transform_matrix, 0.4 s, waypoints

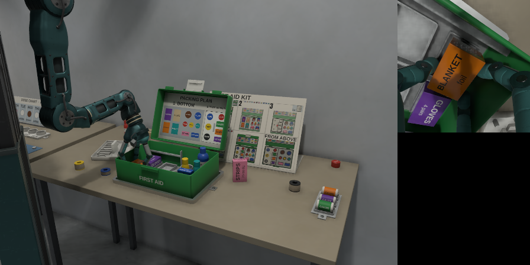R 291 85 860, -14 9 -99, -63 76 16, 50, tips 0 -45 154, 24 14 152, -24 14 153. Base. Camera 72 -1119 1391, 36 87 -33, 92 -38 -3
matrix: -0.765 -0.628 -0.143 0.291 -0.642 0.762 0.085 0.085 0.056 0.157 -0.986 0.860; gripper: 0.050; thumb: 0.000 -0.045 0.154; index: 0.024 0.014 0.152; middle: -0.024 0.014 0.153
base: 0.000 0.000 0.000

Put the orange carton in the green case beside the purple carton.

matrix: -0.766 -0.627 -0.145 0.292 -0.640 0.764 0.080 0.085 0.060 0.154 -0.986 0.845; gripper: 0.035; thumb: 0.000 -0.040 0.153; index: 0.021 0.012 0.151; middle: -0.020 0.012 0.151
